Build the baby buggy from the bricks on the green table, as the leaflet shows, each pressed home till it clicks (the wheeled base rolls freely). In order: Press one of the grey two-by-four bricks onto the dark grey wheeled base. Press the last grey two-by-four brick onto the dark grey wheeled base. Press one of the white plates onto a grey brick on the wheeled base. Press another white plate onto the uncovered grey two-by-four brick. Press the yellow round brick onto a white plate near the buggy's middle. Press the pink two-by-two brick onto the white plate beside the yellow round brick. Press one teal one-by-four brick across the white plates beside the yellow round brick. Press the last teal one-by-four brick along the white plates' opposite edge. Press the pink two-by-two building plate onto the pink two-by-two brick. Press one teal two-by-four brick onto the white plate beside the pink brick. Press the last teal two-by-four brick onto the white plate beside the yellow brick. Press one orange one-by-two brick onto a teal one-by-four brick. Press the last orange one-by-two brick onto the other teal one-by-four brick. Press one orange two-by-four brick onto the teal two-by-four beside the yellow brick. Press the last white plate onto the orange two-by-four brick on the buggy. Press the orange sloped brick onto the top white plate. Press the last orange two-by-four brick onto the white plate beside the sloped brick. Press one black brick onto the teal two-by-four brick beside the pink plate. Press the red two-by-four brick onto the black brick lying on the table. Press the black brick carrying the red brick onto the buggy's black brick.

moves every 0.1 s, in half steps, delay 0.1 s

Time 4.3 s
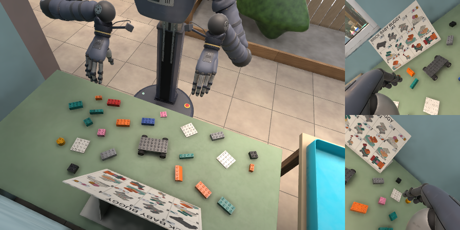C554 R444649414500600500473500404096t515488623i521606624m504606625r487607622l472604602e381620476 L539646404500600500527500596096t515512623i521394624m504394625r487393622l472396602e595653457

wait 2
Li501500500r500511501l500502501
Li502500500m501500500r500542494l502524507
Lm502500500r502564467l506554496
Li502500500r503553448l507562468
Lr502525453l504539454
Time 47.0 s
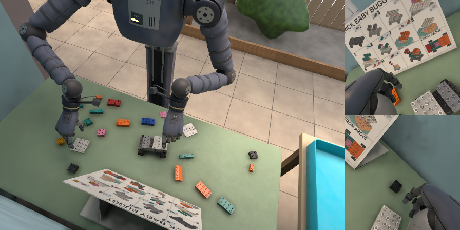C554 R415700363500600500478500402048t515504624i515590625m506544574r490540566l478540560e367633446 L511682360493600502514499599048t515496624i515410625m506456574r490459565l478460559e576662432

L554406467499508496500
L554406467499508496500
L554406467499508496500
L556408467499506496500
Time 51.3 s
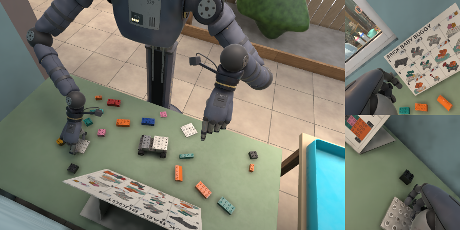C554 R414716362500600500479500402036t515512612i515581612m506544568r490541560l478540555e372639445 L539634343500600500527500596048t515496624i515410625m506456574r490460566l479461559e598635403

Rt501512498i502488497m500500497l500501498
Rt501513498i502487497r499501498
hold
Rt501514498i502486497m500501498l500500499
R500498502
R500476502
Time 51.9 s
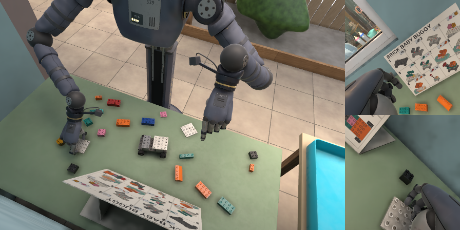C554 R414716362500600500479500402036t515512612i516581612m506544565r490542557l478542552e372639445 L539634343500600500528500596048t515496624i515410625m506456574r490460566l479461559e598635403

R506450501r500501499l501500499
R533436501500498500500
R567440504500496500500
R593454501500496500500e529512463
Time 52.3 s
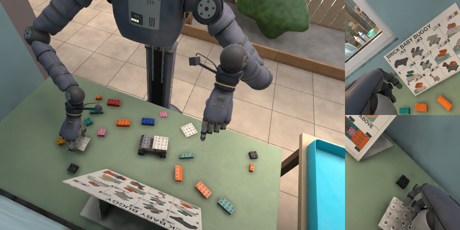C554 R416709363500600500479500402036t515512612i516581612m506545563r490543557l478541551e370636445 L539634343500600500528500596048t515496624i515410625m506456574r490460566l479461559e598635403

R604470502500496500500e541520455
R608478503500494500500e551526453
R610482507500494500500e560530454
R610482505500494500500e566530453
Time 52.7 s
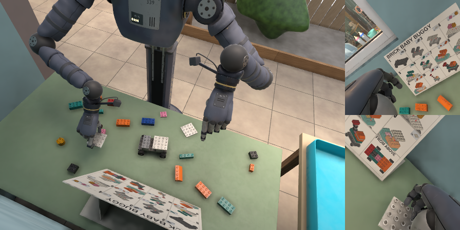C554 R436700363500600500482500402036t515512612i516581612m506545563r490543556l478542551e378641437 L539634343500600500527500596048t515496624i515410625m506456574r490460566l479461559e598634403

R610484505500494500500e572528454
R610484505500494500500e576524456
R610486505e581520459
R610488505500496500500e585516462
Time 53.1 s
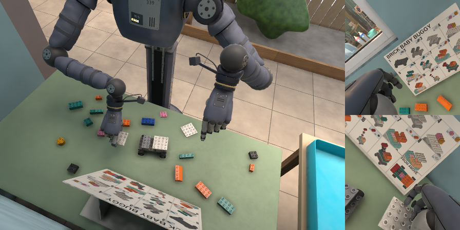C554 R462696364500600500487500401036t516512612i516581612m506545563r490543556l478542551e393646427 L539634343500600500527500596048t515496624i515410625m506456574r490460566l479461559e598635403

R604494506500494500500e584514468
R582510505500494500500e566512481
R553524502
R524520500
